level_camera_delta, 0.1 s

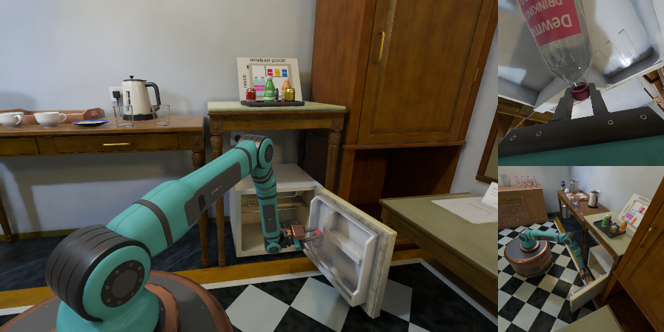R 333 680 1037, 96 -28 -2, -15 -56 82, 29. Base. Camera 967, 0 31 95, 100 0 0

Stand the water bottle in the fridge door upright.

R502491526481493496495 B500500500
